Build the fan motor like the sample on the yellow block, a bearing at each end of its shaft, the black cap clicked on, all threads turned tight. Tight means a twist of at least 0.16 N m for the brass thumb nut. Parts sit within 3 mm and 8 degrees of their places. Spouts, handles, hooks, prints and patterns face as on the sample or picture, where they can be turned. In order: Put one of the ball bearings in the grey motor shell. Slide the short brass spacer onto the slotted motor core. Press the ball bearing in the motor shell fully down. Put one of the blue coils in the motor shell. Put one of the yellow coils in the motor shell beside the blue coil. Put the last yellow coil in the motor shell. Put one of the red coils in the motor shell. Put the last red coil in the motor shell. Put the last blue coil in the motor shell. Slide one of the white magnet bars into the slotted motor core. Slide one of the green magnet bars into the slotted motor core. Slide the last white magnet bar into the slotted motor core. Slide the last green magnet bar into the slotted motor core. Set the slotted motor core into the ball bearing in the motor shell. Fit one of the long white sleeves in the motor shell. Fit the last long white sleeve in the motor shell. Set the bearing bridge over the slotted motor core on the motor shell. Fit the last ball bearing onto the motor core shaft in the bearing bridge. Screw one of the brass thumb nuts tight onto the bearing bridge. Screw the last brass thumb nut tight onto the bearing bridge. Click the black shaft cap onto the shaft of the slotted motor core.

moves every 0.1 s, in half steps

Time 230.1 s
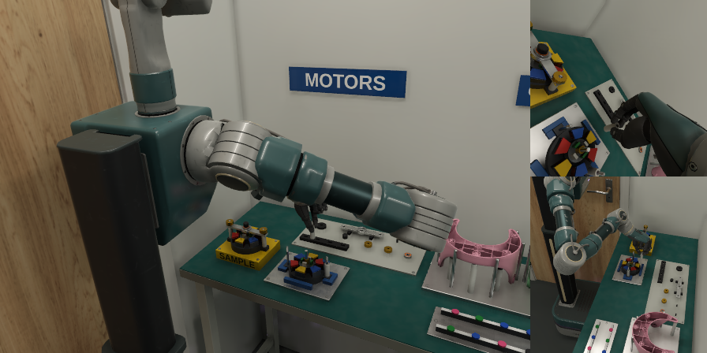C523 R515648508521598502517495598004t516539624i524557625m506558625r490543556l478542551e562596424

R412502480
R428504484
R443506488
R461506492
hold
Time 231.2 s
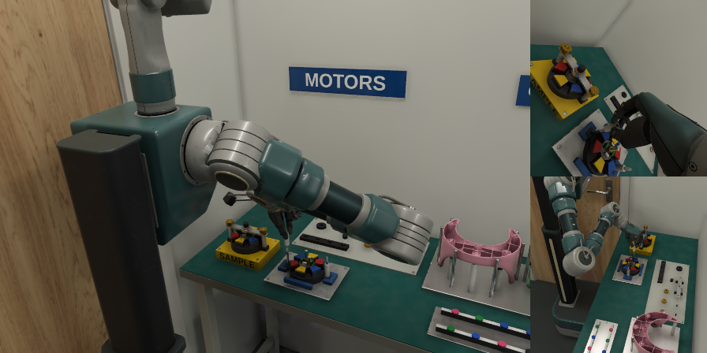C523 R501649505518598502517495598004t516539624i524557625m506558625r490543556l478542551e556608431

R501510496503500505500
R498510499
R496510501t501509497m500494497e502496499
R496510501
R498510499
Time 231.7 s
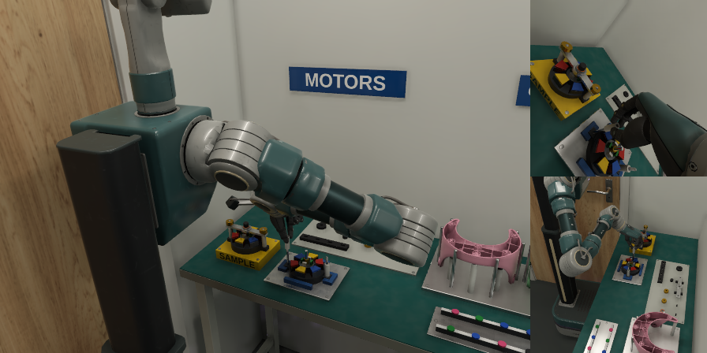C523 R501652504516599504517493598004t516538624i524557625m507557625r490543556l478542551e556607428

R497512497
R498512499
R498510501
R498510501
R498512499
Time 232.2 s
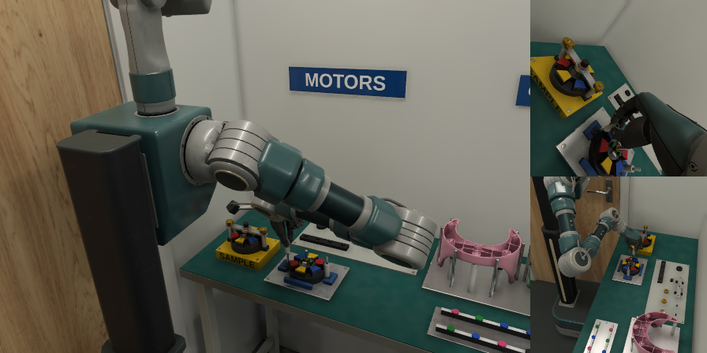C523 R501655504516599504517494598004t516538624i524557625m507557624r490543556l478542551e556608428

R498510499
R498510499
R496510501
R496510501
R498510499
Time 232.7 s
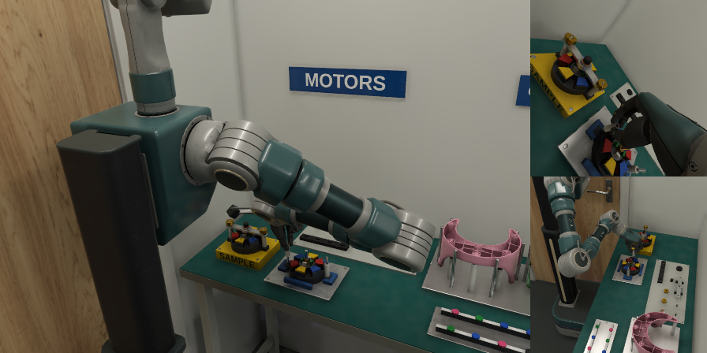C523 R501658504516599504517494598004t516538624i524557625m507557624r490543556l478542551e555609427

R498512499
R498512499
R498510499
R498510499
R498510501
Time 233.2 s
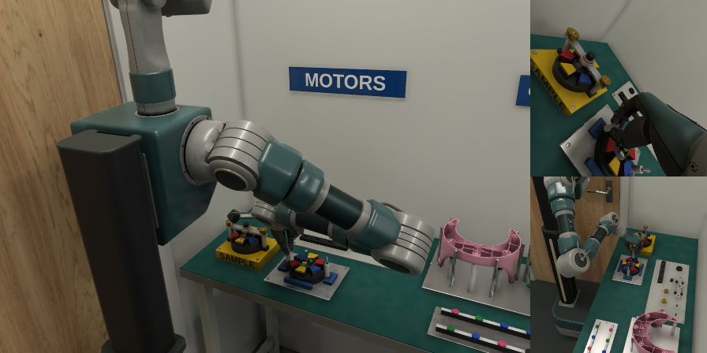C523 R501661504516599504517494598004t516538624i524557625m507557624r490543556l478542551e555609426

R498510501
R498510499
R498510499m499496498
R498510499
R498512501
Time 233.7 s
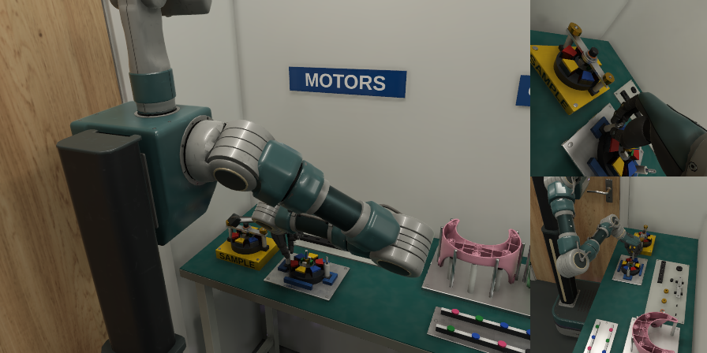C523 R501664504516599504517494598004t516538624i524557625m506557624r490543556l478542551e554610426

R498510501
hold
hold
R498498499t500505499i499497499m500498499
R498496499t501500500i500499500m500499500
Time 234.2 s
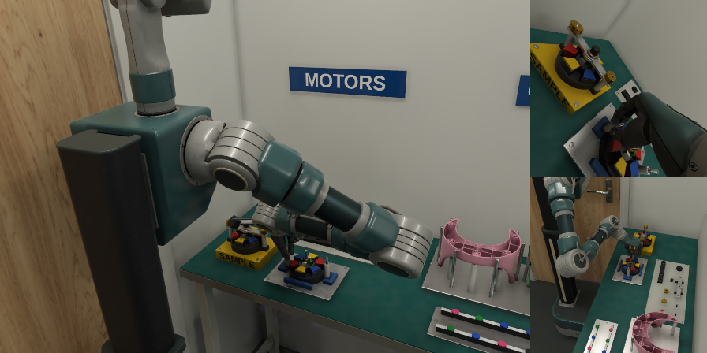C523 R501665504516599504517494598004t516538624i524557625m506557624r490543556l478542551e554611426

R498494499t500499500i500501500m500501500
R498488499t500499500i500502500m500502500
R498470499t500498500i500502500m500503500
R501456502t500497500i500503500m500503500e513480509
R519462516500502500500t499491500i500509500m500509500r500498504l501498502
